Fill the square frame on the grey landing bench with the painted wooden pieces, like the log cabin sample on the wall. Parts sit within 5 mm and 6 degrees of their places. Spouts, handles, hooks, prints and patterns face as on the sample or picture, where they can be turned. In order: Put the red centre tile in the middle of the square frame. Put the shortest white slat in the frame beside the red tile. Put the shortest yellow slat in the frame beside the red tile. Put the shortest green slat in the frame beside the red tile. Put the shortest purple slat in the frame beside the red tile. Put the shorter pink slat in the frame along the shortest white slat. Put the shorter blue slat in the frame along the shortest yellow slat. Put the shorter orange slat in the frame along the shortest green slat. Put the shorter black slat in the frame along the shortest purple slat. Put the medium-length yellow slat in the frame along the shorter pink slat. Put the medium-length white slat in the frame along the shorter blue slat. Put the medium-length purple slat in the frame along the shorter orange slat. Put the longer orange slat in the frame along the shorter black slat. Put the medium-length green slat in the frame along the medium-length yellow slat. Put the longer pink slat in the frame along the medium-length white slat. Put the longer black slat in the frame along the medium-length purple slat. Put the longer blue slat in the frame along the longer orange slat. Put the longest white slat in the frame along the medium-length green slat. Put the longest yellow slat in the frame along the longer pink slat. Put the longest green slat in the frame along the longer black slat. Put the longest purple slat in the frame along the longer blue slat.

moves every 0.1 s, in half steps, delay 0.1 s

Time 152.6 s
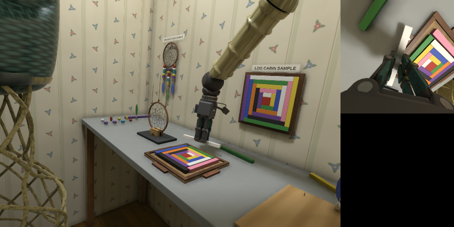C511 R538555434491599494443490418015e567418351

R507512454493542500500
R504514472496526500500
R500510488497514499500
R498502497497504499500
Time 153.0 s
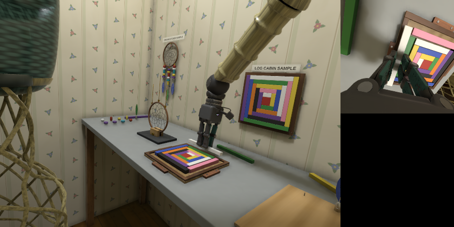C511 R540558425489599493422487439015e567420343

hold
R500500500
hold
R500510500
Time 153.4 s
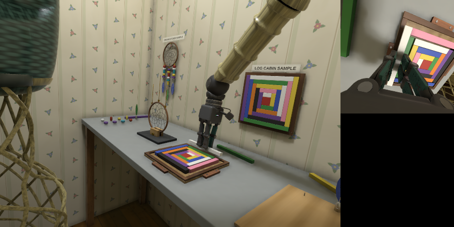C511 R540558425489599492422486439015e567420343

R498516501
R496514498502500499500
R493504497
R492500495499500503500
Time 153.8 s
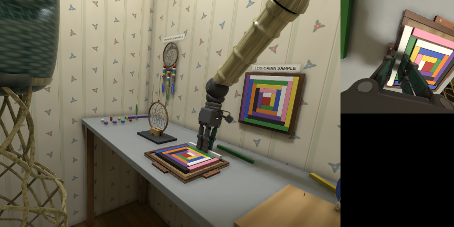C511 R539561424489599493422487438015e567421344

R493500497496500505500
R500504500490500511500e501512509
R502506503486500516500
R502506503491500512500
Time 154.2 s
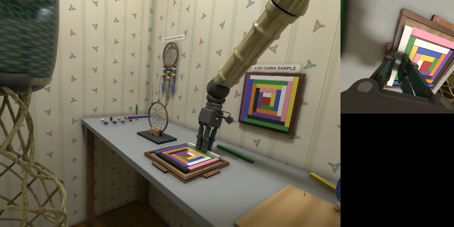C511 R539562424482597486424477440015e567423347

R501502502498500504511
R499500498500500500500
R498498501
hold
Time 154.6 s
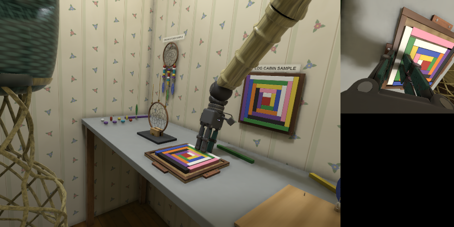C511 R539562424479597485424475440027e567423347

R498498501
R499486498
R499472498502500496500
R498454501509500488500
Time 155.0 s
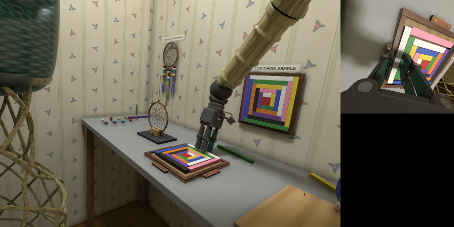C511 R539559424480597486424476440027e567422346

R499444503515500482500e499468452
R499456503514500484500
R500482500508500490500
hold
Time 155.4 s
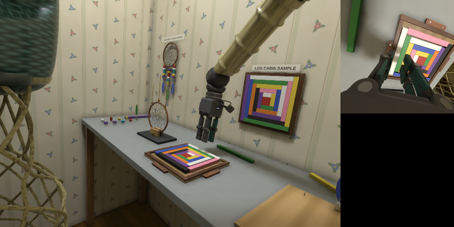C511 R539551424491599495422490438027e567417338

R499500503
hold
hold
hold
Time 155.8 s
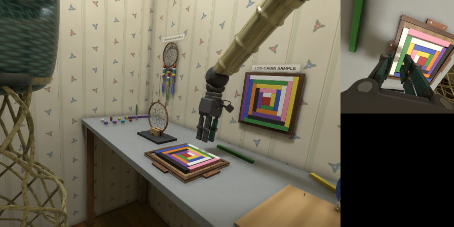C511 R539551425491599495422490438027e567417338

hold
B500500496
B500500483
B500500466
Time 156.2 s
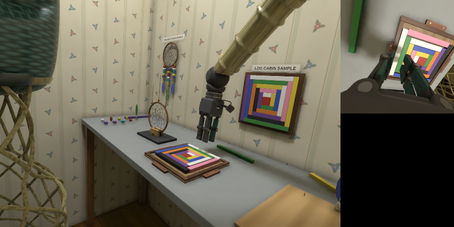C511 R540551423491599495421490439027e567417338

R501498494 B500500451
B500500441
R499500496 B500500436
B500500438
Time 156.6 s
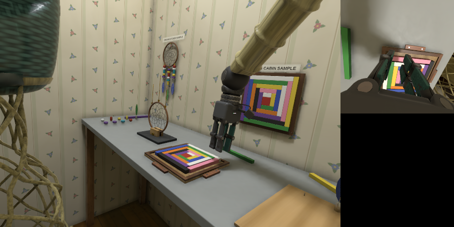C511 R550551394490599496412490454027e560417304

B500500445
B500500459
R499498504 B500500476
hold
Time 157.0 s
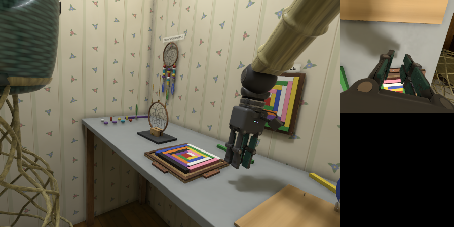C511 R553551372490599498407490465027e552417281

R499500507
hold
hold
hold
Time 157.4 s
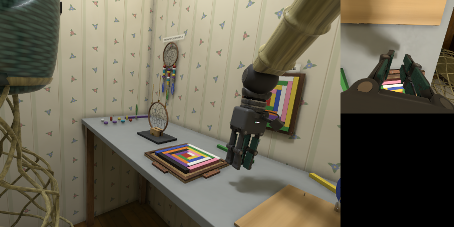C511 R553551372490599498407490465027e552416282

R514494499500502500503
R534486500
R564480499500506497500
R591480499501508496500e498498496
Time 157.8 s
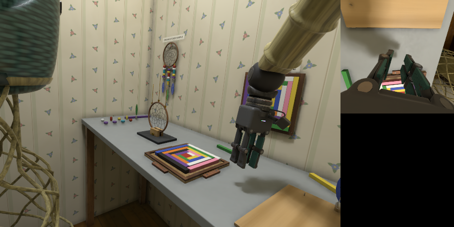C511 R560549372491600498406491468030e552415281

R608484497501510496500e500502500
R613490497500514494500e503504508
R616496497500514494500
R615502498500514494500
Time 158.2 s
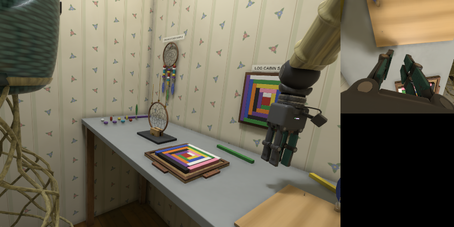C511 R584546371493600499403493476030e553416283

R616508500501516493500
R615514498501516493500e513524534
R613522494501514493500e513532537
R609532496501512493500e513536546
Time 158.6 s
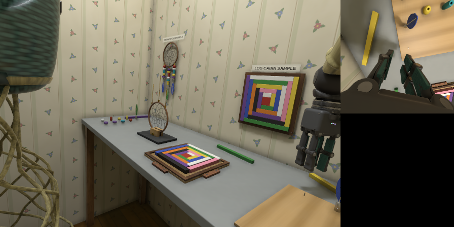C511 R609550371497600500401497487030e556421291

R597538501501510493500e515542553
R578540501501508496500
R551536499501506496500
R525526498501504496500
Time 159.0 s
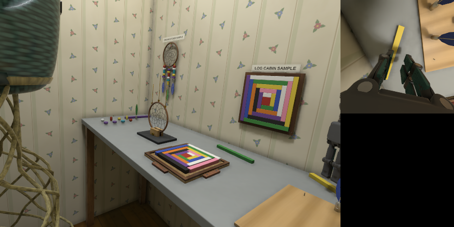C511 R627558370499600501400499494030e558429301

R508512499
hold
R499500502
hold
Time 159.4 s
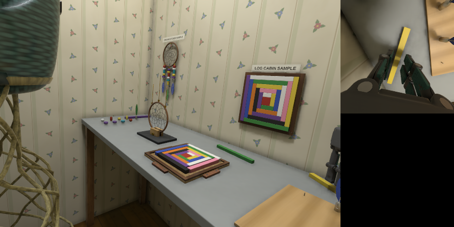C511 R628559370500600501400500494030e558431302

hold
R497506500
R497514500
R499518502
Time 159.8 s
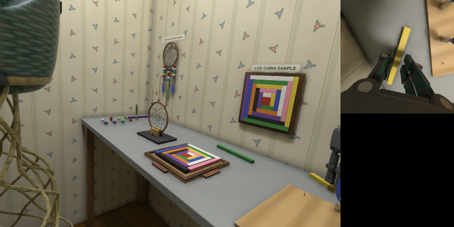C511 R628561370500600501400500494030e558431303

R499518502
R499514502
R499508502498500499500
R499504502
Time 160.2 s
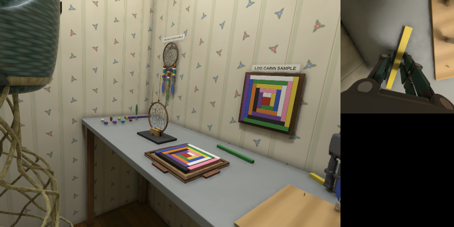C511 R628565370500600501400500494030e559433304

R499500502500500500470
R498500499
hold
hold
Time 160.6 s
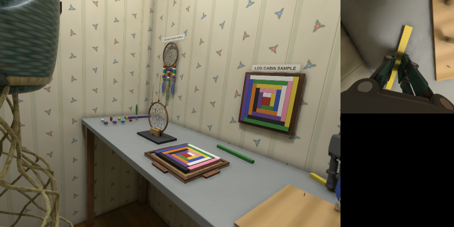C511 R628565370500600501400500494015e559433305

R499498502
R496486502
R489474507500502500500
R463462518500508500500e496468480
R434458531500516500500e495458478
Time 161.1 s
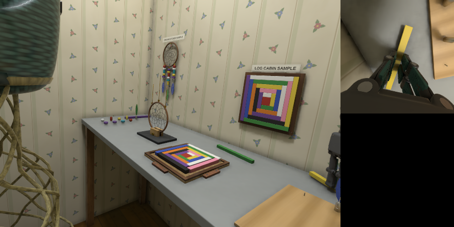C511 R626562371500600501400500496015e558429302

R405462534500526500500e494450476
R388470533500532503500e494454479
R377482529502536504500e494464482
R376490525505540507500
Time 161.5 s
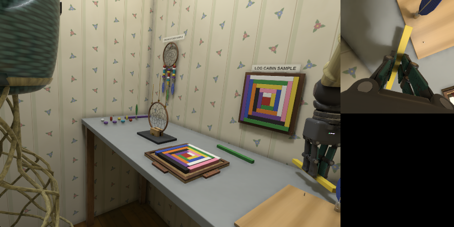C511 R609555377501600501401501512015e557421298

R375498522509542511500
R376500525511544515500e494490476
R375504522510544513500e496500480
R374506521508542512500e496496486
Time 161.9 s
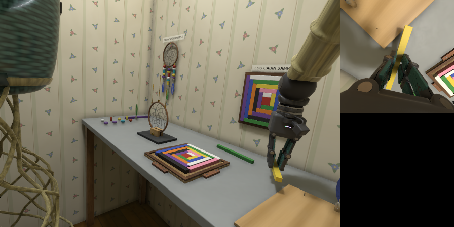C511 R579554383495600508411492545015e556416293

R372508520502540510500e500492506
R375510520499538507500e505492522
R379512518498534506500e507496529
R388514514498528506500e506506526
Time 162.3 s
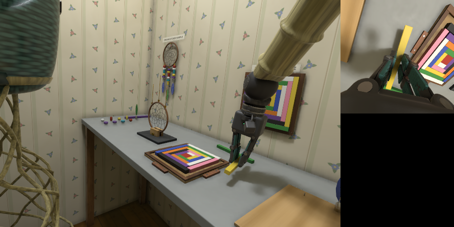C511 R552556388493599511429487569015e556414296

R416512509499520504500
R447508507499510502500
R475504505
R492502503500502500500
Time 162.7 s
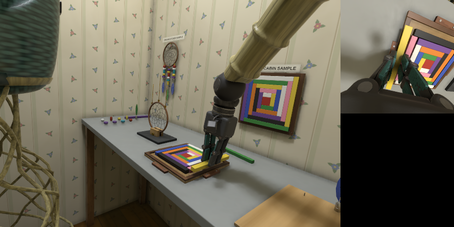C511 R536558389493599511438487577015e557416300

hold
R500498500
hold
hold
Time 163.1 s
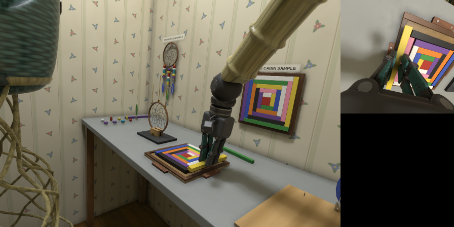C511 R536558390493599511439487578015e557416300

R499508502
R497516503502498501500
R497514503
R496506505
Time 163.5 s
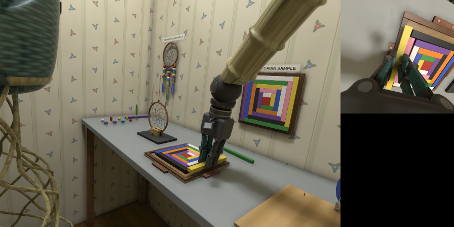C511 R536561390492599512438486577015e558417302

R495500506
R495500506503500503500
R497502503511500509500
R503506500517500514500
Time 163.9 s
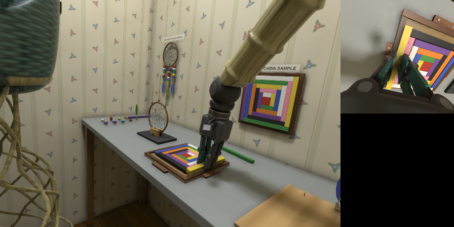C511 R535561391490599514438483577015e557418300

R504506498514500512500
R503504497506500502511
R500500500e498508493
R499498502500500500500e498508496
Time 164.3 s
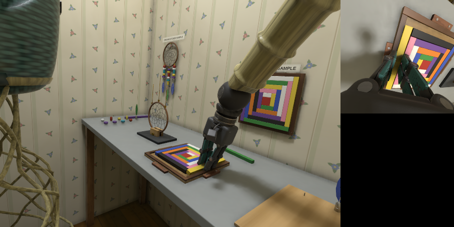C511 R536562391485597521439474575025e557420296

hold
R501498498
R502488501
R508474509500494497500
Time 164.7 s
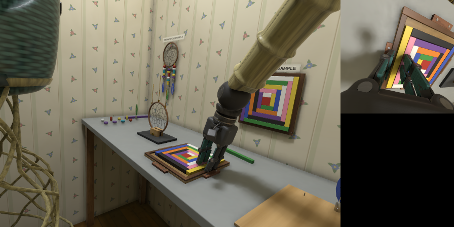C511 R536562390484597521439474575027e556420295

R533470539499468489503
R561472568500442482503e511476570
R571482577498430480500e512486579
R566490567498428480500e509492579
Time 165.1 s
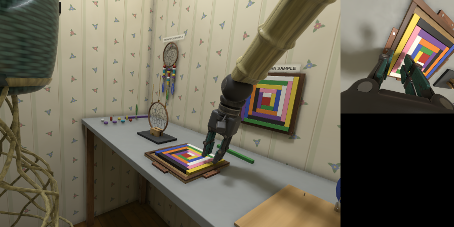C511 R545556400488598517418480554030e558416306

R561492561497428482500e507496572
R559494561497426482500e505502568
R558500565496426483500e503506576
R558504565495428485500e502512575
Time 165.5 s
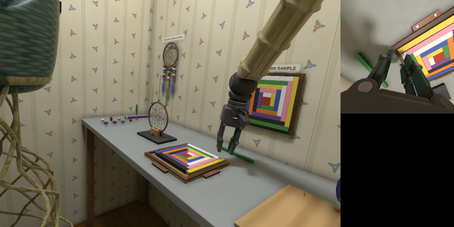C511 R558555413493599510400493503030e559416322

R562508566493430486500e500522577
R562512563493434489500e499528575
R546518548494452492500e497528558
R529520530497472495500
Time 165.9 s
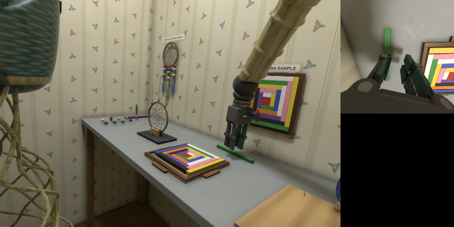C511 R571557427498600502411499455030e559422337

R514512515500488497500
hold
hold
hold
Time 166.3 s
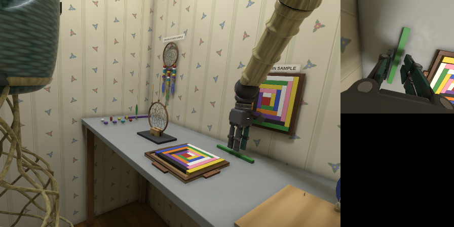C511 R574559430499600501415500448030e559423339

hold
R498500499
hold
R500500497
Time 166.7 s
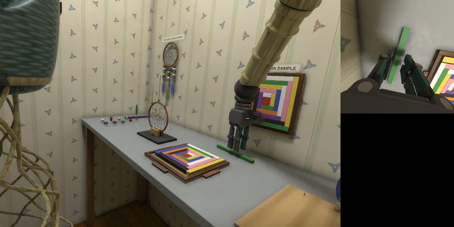C511 R574559430499600501414500448030e559423339

hold
hold
hold
R499506502
R499512504
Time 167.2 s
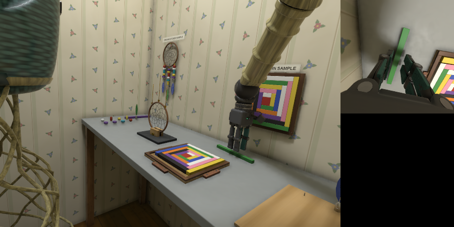C511 R574560430499600501414500448030e559423339

R499516504498498499500
R499516504
R499514502
R500510500
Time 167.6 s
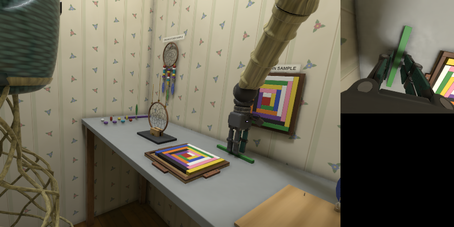C511 R574564430500600501415500447030e559425342

hold
R500502500500500500470
hold
hold
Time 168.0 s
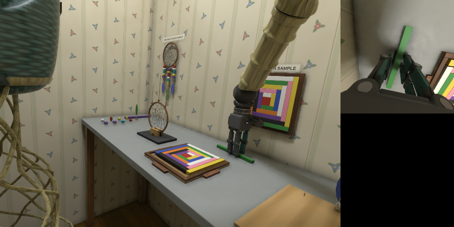C511 R574564430500600501415500447015e559426342

hold
R497498500
R496486499
R488474492
R455466472501498498500e502462467
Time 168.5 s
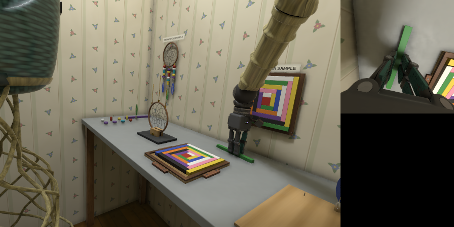C511 R573563430500600501415500447016e559423341

R417466452503498497500e502454452
R396472440504496495500e500454450
R396480440503494497500e498458459
R395488441503494497500e498470462
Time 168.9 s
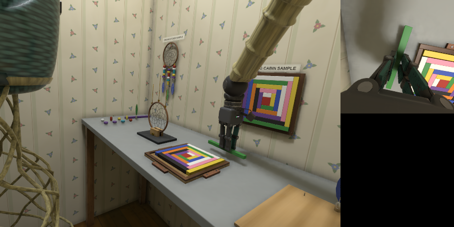C511 R556556420503600504416505445016e559414331

R395492444503494497500e499482467
R395494441504494495500e499492470
R396496440504494495500e501504462
R396500440503494497500e502520464
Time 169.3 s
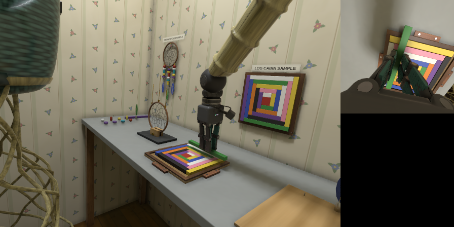C511 R534555407507600507419510442016e559412323

R396504443503494497500e502526473
R398508447503496497500e504532480
R407512452503496497500e503542487
R432514463e502540491
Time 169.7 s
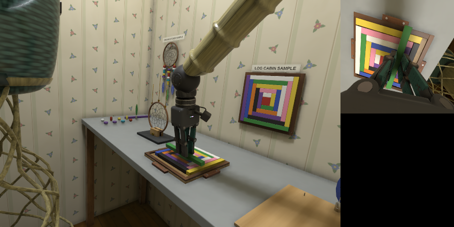C511 R514555396510599509422513439016e559416319

R461514477501498498500
R484510491
hold
hold
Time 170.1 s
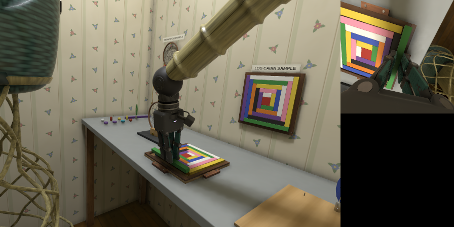C511 R504558391511599510423515438016e560423318

hold
R497508503
R496516505498500499500
R500514506
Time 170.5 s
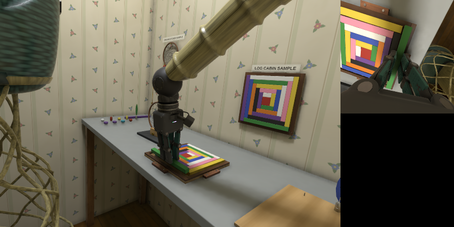C511 R504559391511599510423515438016e560424318

R503506505501500496500
R503506500509500489500
R498508496514500483500
R497506495510502488500
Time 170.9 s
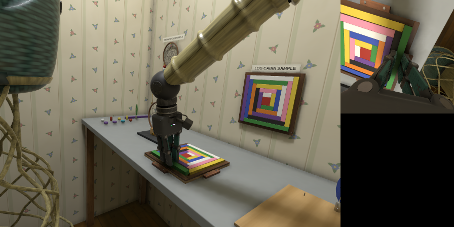C511 R504562392516598514424521439016e560429318

R497504497504500495511
hold
R499500502500500500500
hold
